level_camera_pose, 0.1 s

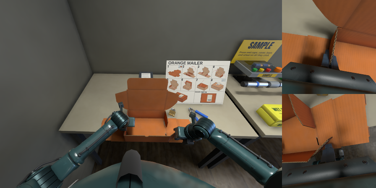R 191 577 278, -22 94 27, 97 23 -1, 0. L -85 590 376, 3 88 47, 100 0 -6, 3. Base. Head -4 43. Camera 609, 0 68 73, 100 0 0
R548644319478594527597523499000 L479648344503588547600500494003 B500500500 E500500

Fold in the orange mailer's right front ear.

R539645327483597515598518498000 L479649344503588547600500494003
